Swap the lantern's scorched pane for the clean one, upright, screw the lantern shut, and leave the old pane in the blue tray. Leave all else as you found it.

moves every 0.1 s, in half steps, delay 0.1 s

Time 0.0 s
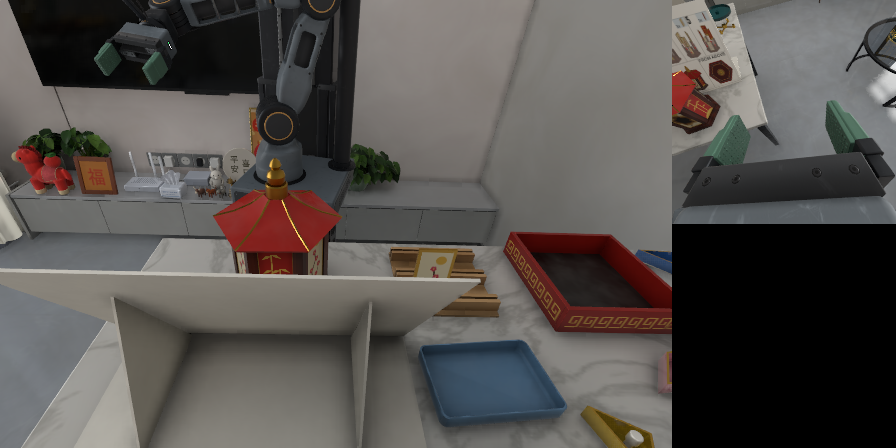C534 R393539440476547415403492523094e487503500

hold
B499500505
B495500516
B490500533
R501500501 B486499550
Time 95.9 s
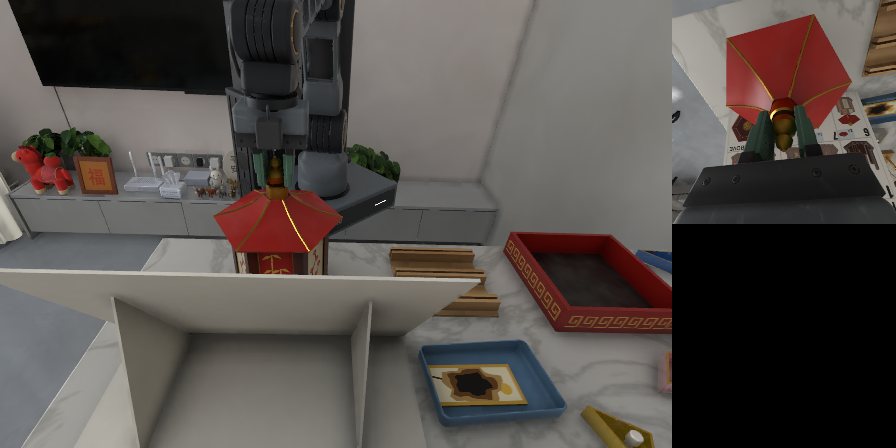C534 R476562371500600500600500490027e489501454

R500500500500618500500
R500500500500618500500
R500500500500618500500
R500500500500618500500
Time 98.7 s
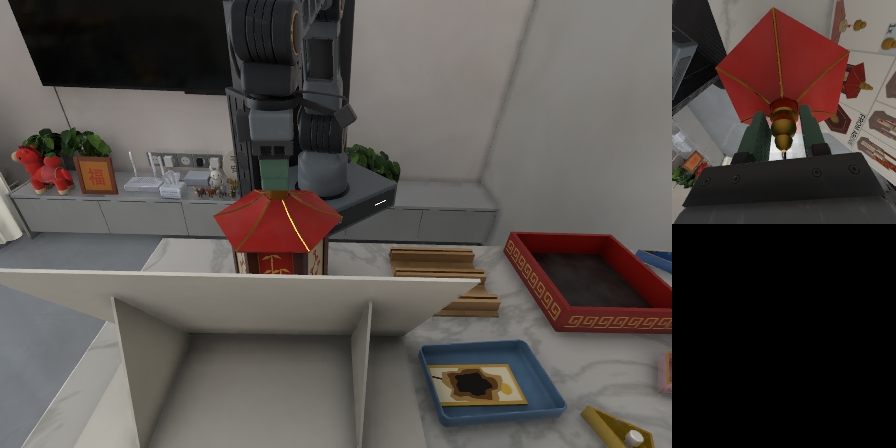C534 R476562371500600501521501402037e489501454

R500500500500382500500
R500500500500382500500
R500500500500384500500
R500500500500384500500
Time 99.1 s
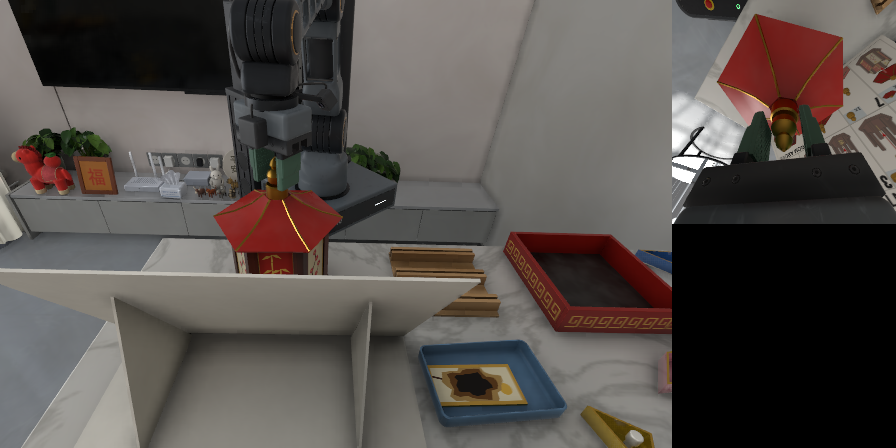C534 R476562371500600501592500460037e489501454

R500500500500382500500
R500500500500382500500
R500500500500382500500
R500500500500384500500
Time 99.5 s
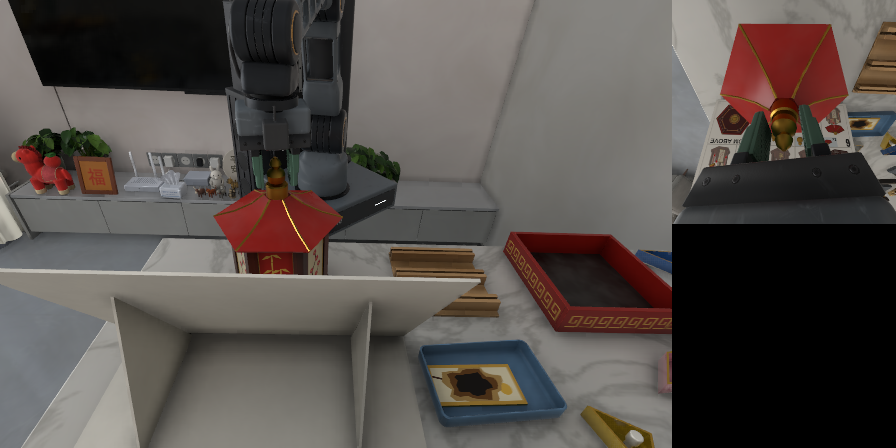C534 R476562371500600501595500533037e489501454

R500500500500384500500
R500500500500382500500
R500500500500382500500
R500500500500382500500
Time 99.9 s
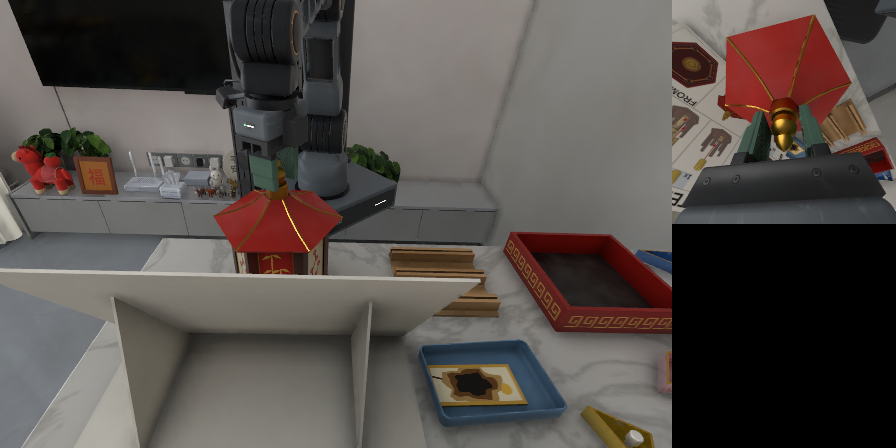C534 R476562371500600500529500596037e489501454

R500500500500382500500
R500500500500390500481
R500500500500430500500
hold
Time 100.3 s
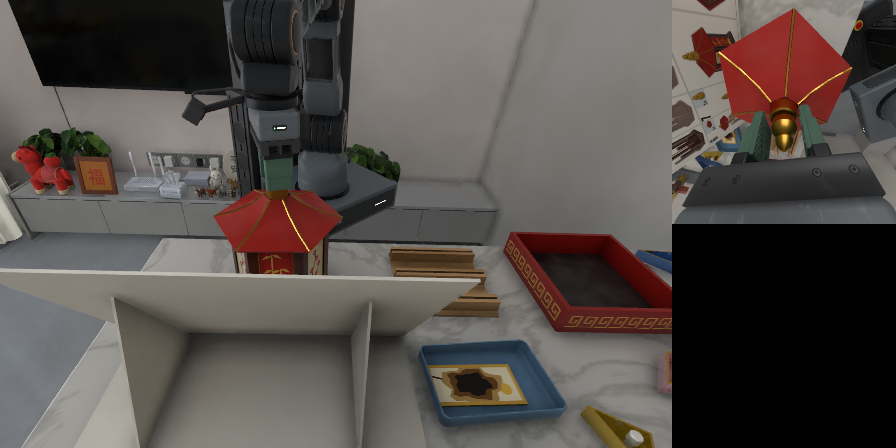C534 R476562371500600501458500591034e489501454

R500500500500496500500
hold
hold
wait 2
R500500500500548500500
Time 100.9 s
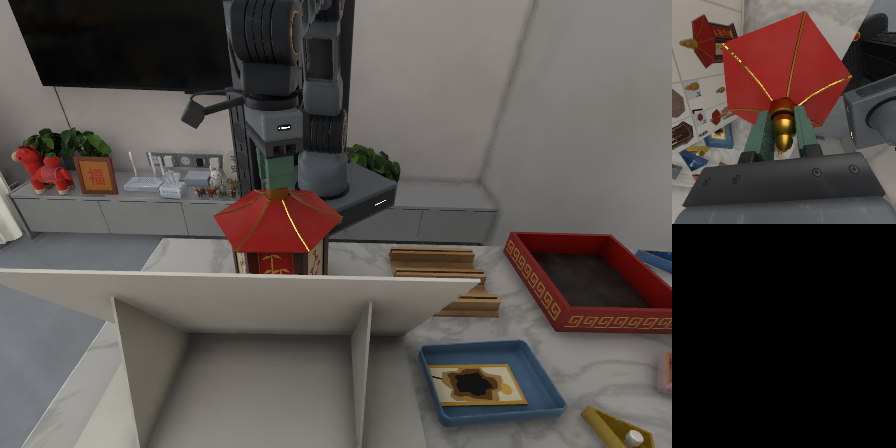C534 R476562371500600501457500590027e489501454

R500500500500594500500
R500500500500616500500
R500500500500616500500
R500500500500618500500
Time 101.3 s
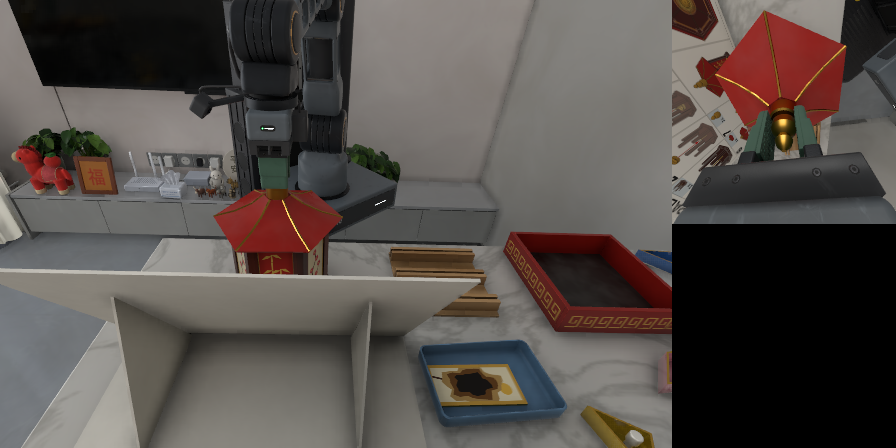C534 R476562371500600501508499600027e489501454

R500500500500618500500
R500500500500618500500
R500500500500616500500
R500500500500616500500
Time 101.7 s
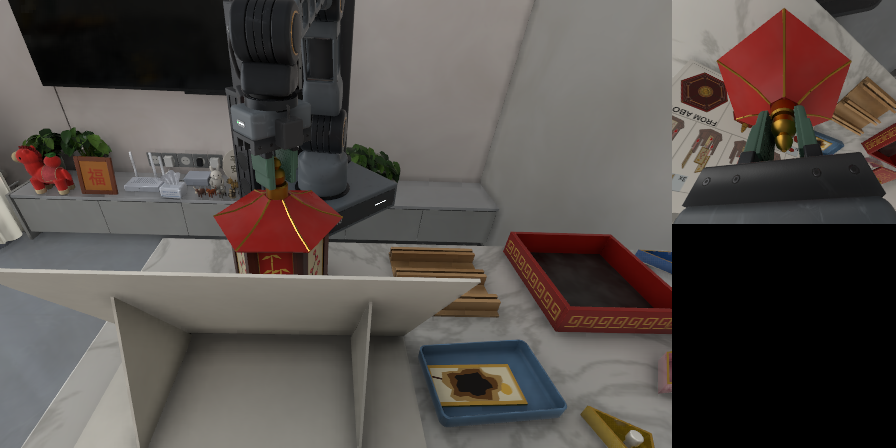C534 R476562371500600501580500560027e489501454

R500500500500618500500
R500500500500618500500
R500500500500616500500
R500500500500618500500
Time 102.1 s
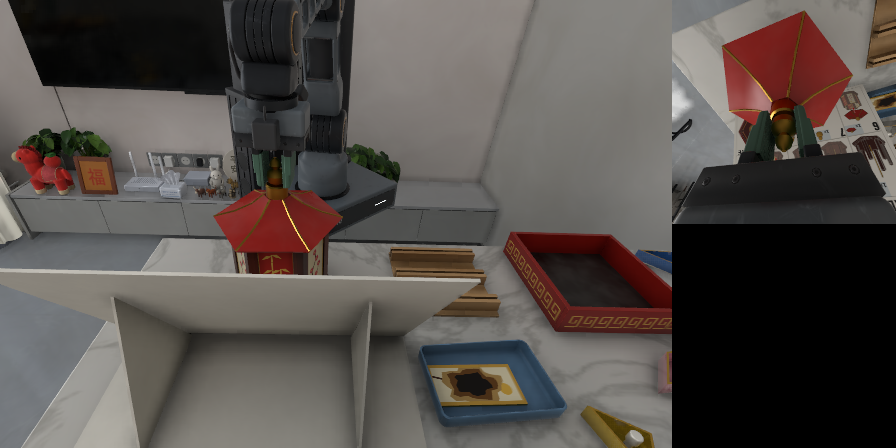C534 R476562371500600501598500480027e489501454

R500500500500618500500
R500500500500618500500
R500500500500616500500
R500500500500616500500
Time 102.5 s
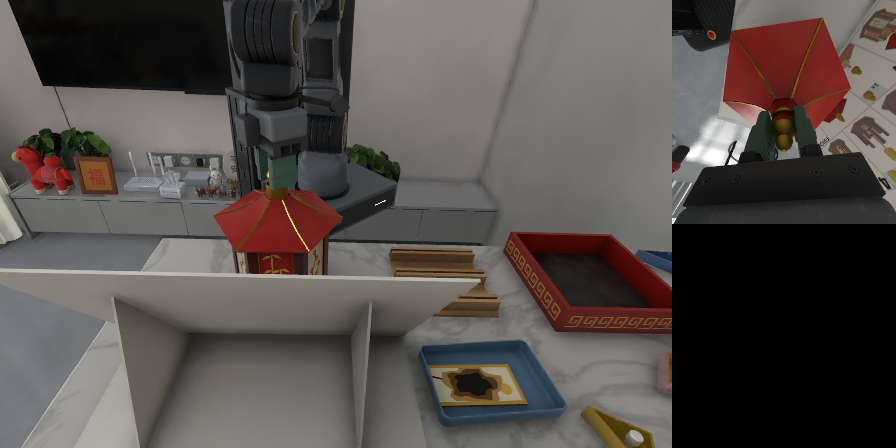C534 R476562371500600501550500414027e489501454

R500500500500618500500
R500500500501618499500
R500500500501618499500
R500500500500618500500
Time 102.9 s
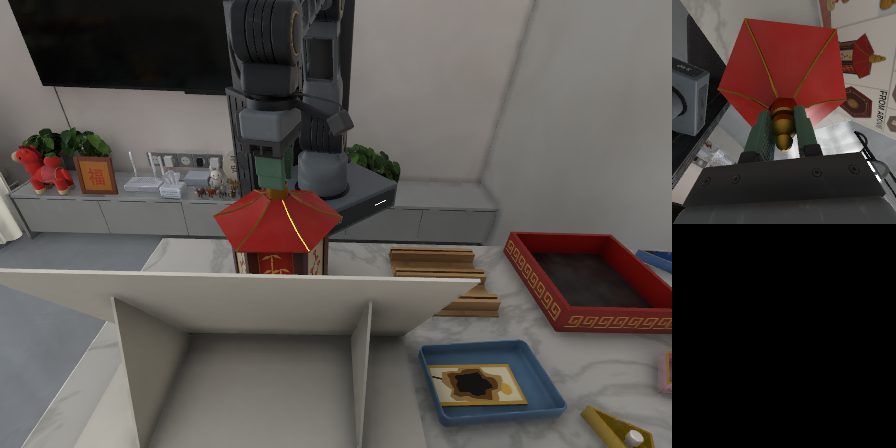C534 R476562371501600501459501409027e489501454

R500500500500618500500
R500500500500616500500
R500500500500608500514
R500500500500570500510
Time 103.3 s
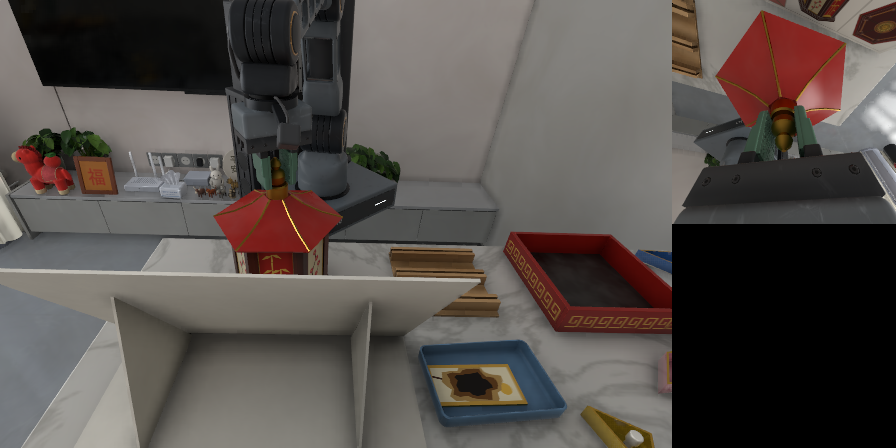C534 R476562371501600500408501460027e489501454

R500500500501528499500
hold
R500500500500500500500
hold
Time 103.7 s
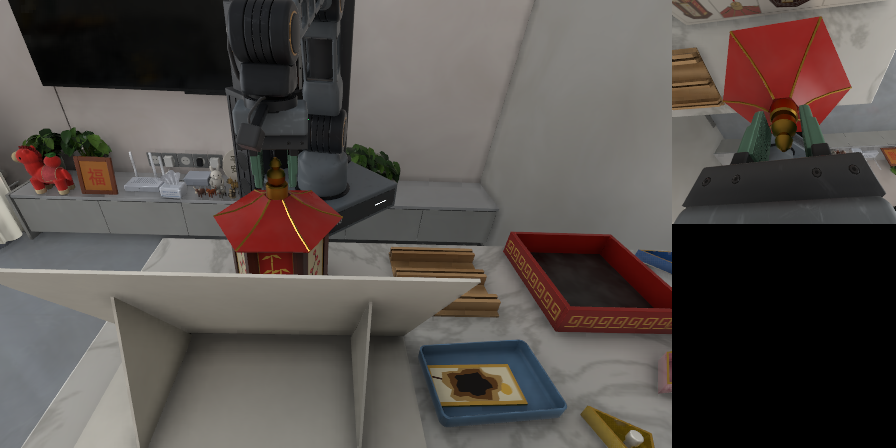C534 R476562371501600501400501491037e489501454

R500500500500492500500
R500500500500452500500
R500500500500410500500
R500500500500388500500
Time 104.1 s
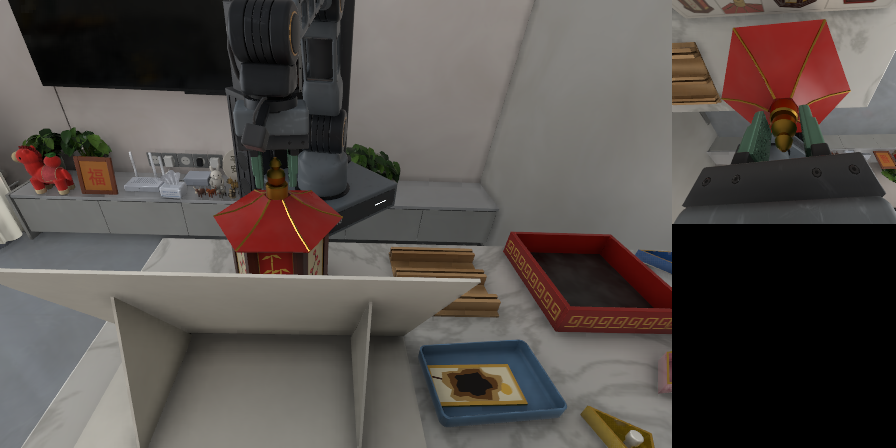C534 R476562371501600501403501478037e489501454

R500500500500384500500
R500500500500382500500
R500500500500382500500
R500500500500384500500
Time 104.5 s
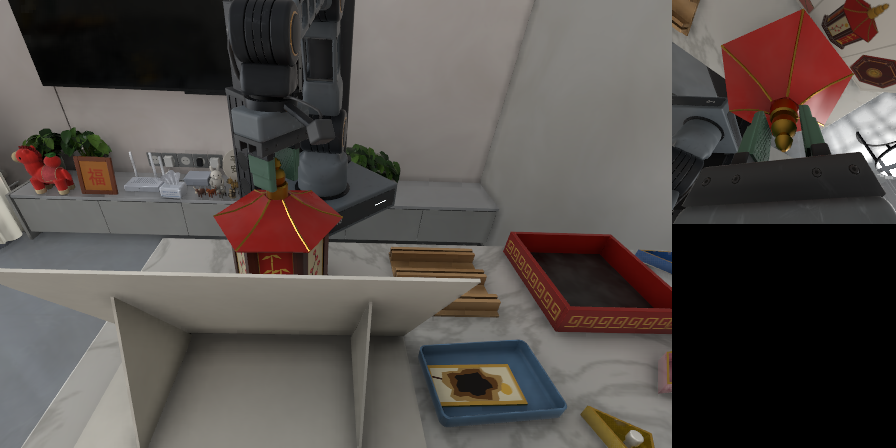C534 R476562371501600501460501409037e489501454

R500500500500384500500
R500500500500382500500
R500500500500382500500
R500500500500382500500
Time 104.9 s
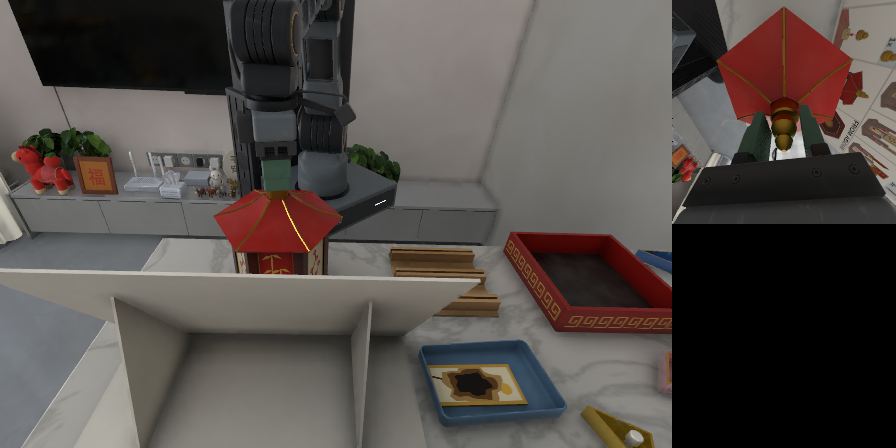C534 R476562371500600501531501405037e489501454

R500500500500382500500
R500500500500384500500
R500500500500384500500
R500500500500382500500
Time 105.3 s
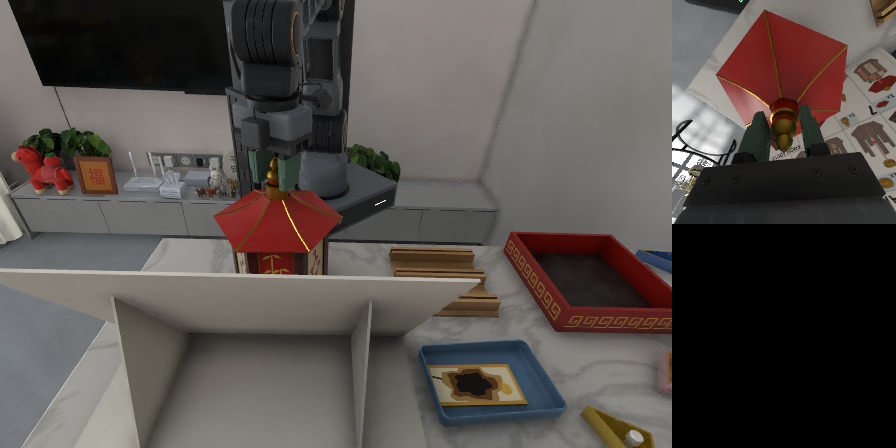C534 R476562371500600501592500460037e489501454

R500500500500382500500
R500500500500382500500
R500498500500384500500
R500498500500384500500
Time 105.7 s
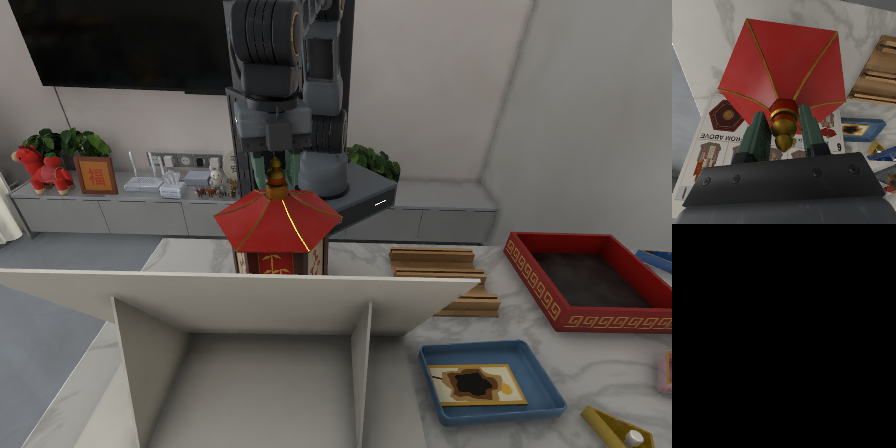C534 R476562371500600500591500543037e489501454

R500500500500382500500
R500500500500382500500
R500500500500384500500
R500500500500384500500
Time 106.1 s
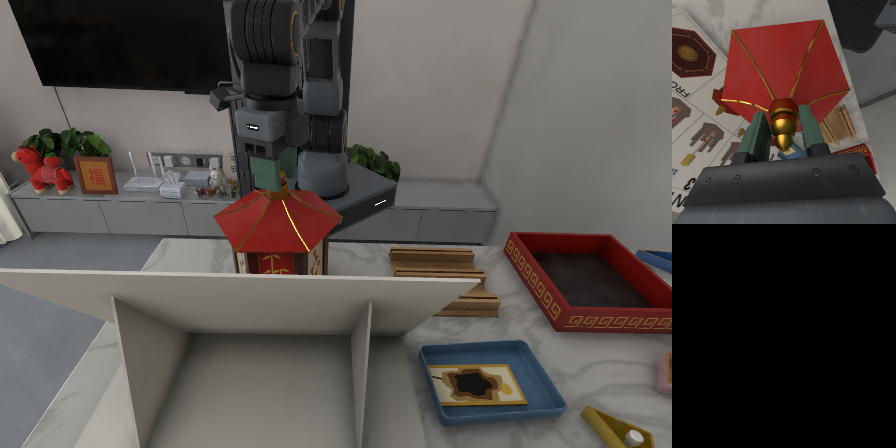C534 R476562371500600500528500596037e489501454

R500500500500390500481
R500500500500428500500
hold
R500500500500496500500
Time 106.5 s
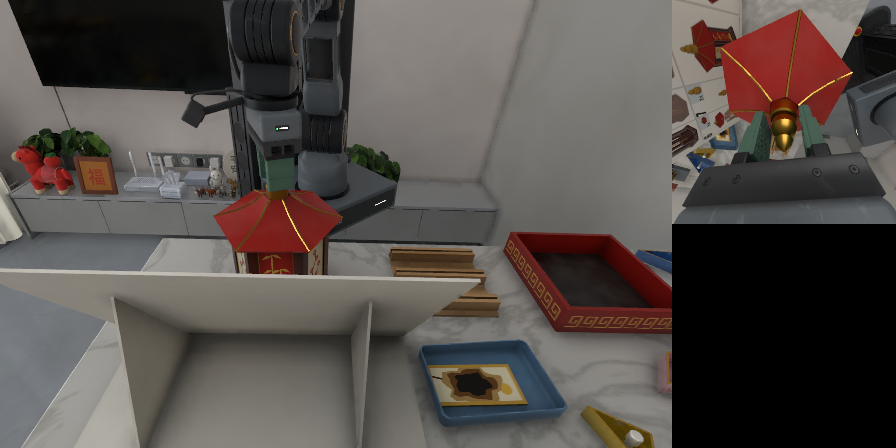C534 R476562371500600500458500591037e489501454

hold
hold
hold
hold
R500500500500550500500
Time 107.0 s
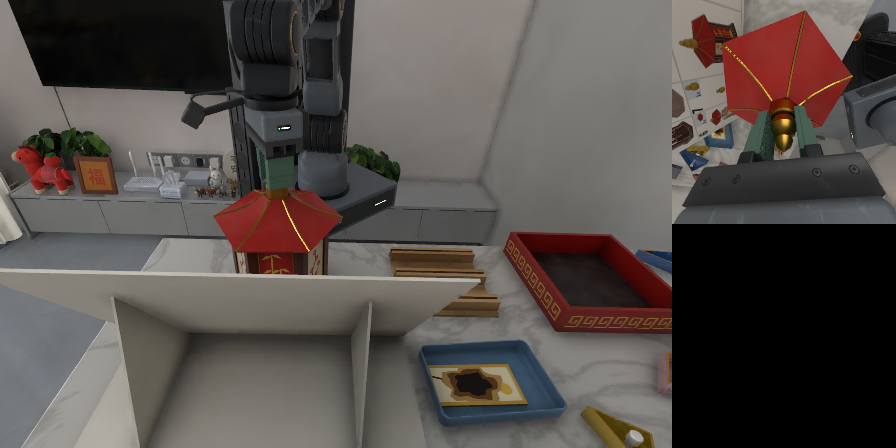C534 R476562371500600500457500590027e489501454

R500500500500600500500
R500500500500622500500
R500500500500622500500
R500500500500624500500
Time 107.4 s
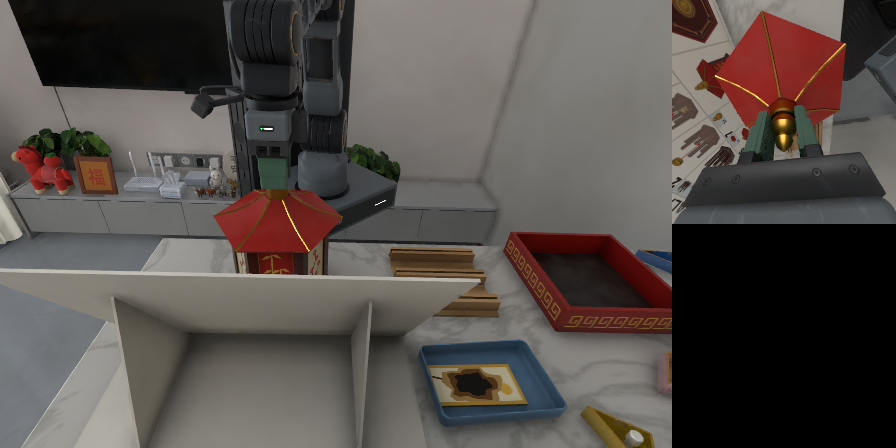C534 R476562371500600500511500599027e489501454

R500500500500624500500
R500500500500624500500
R500500500500624500500
R500500500500624500500
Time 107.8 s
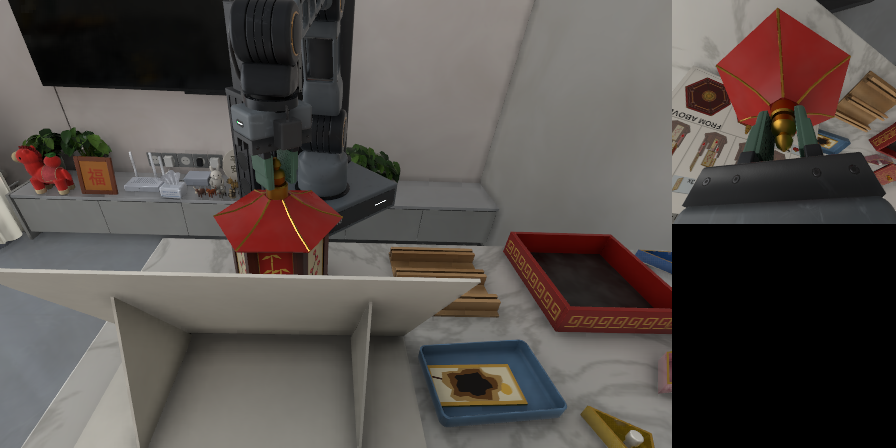C534 R476562371500600500584500554027e489501454

R500500500500624500500
R500500500500624500500
R500500500500624500500
R500500500500624500500
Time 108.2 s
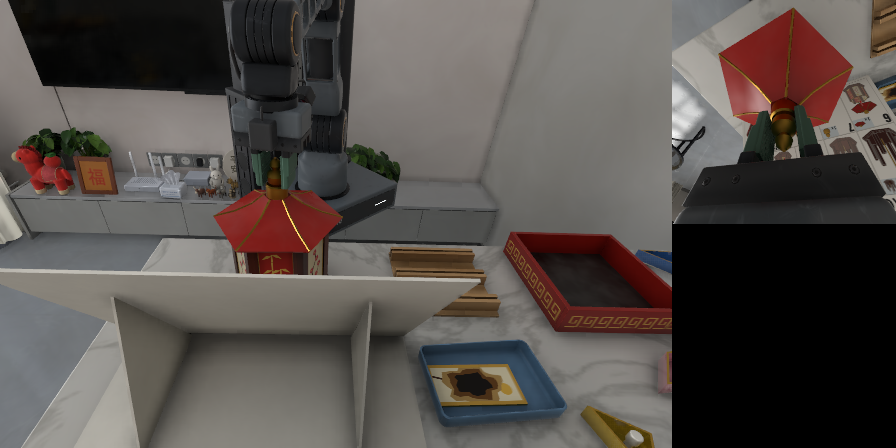C534 R476562371500600500595500468027e489501454

R500500500500624500500
R500502500500624500500
R500502500500624500500
R500504500500624500500
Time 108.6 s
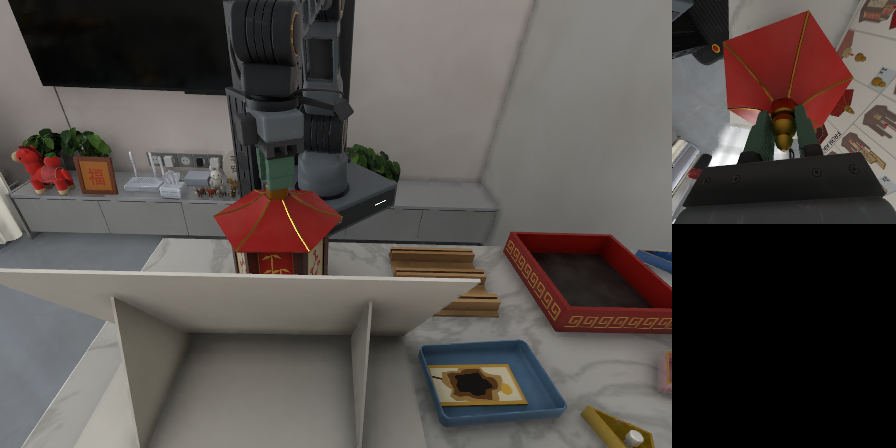C534 R476562371500600501535501406027e489501454

R500504500500622500500
R500504500500604500500
R500504500500586500500
R500504500500576500500
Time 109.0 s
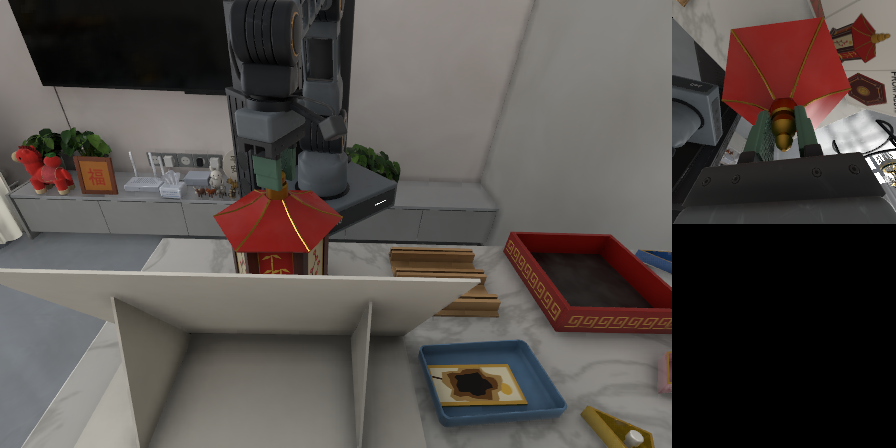C534 R476562371500600501454501411027e489501454

R500504500500572500500
R500504500500572500500
R500504500500574500500
R500504500501574499500
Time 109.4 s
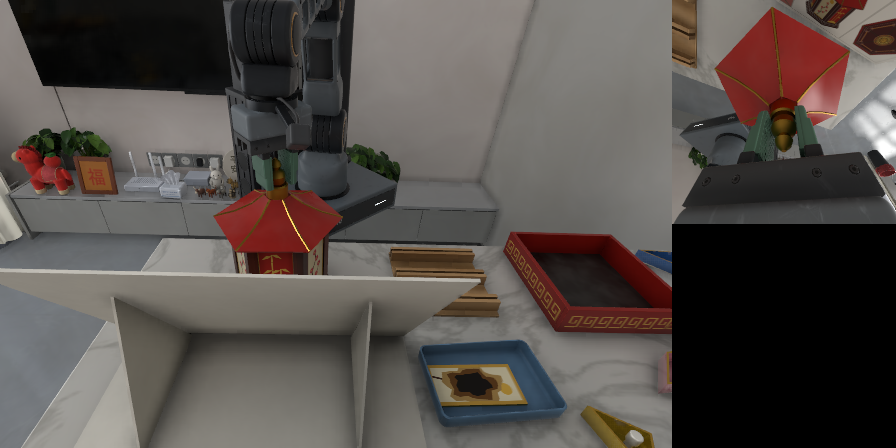C534 R476562371500600501415500447027e489501454

R500504500501570499500
R500504500500546500500
hold
hold
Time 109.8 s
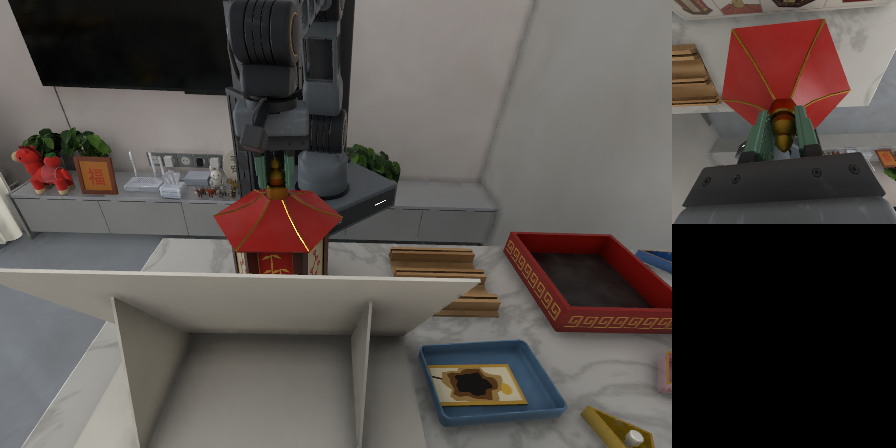C534 R476562371500600500401500490027e489501454

hold
R500504500500500500518
hold
hold
hold
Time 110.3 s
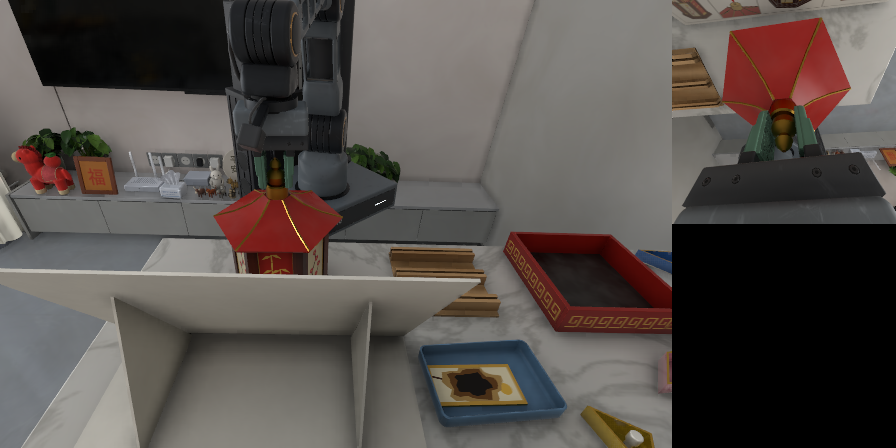C534 R476562371500600500400501490028e489501454

hold
hold
R500492500
R500480500
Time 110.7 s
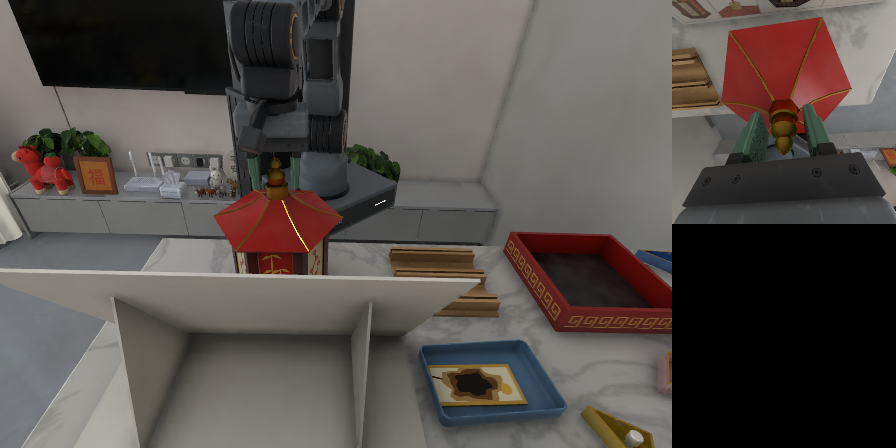C534 R476562371500600500401500490045e489501454

R500462500
R501446501
R500436500490500501540
R500430497473500503540
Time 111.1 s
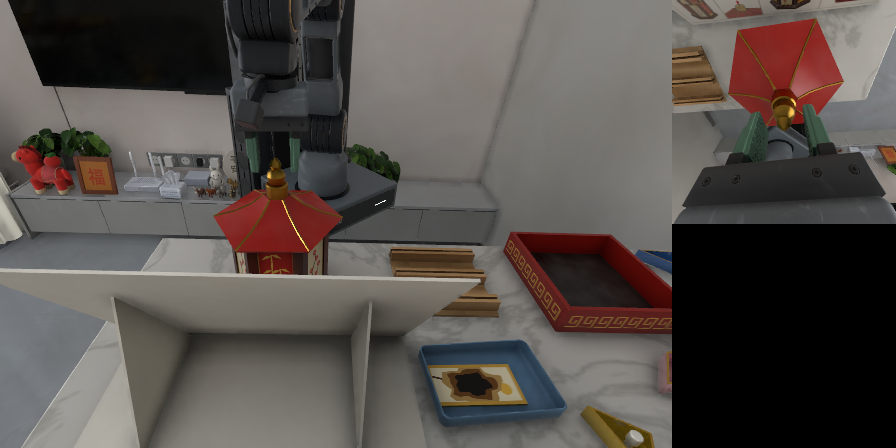C534 R476554371500600500401500490045e489501455

R499424490453500508540
R497418481439500510540
R497422479440500508540
R495434480456500508533
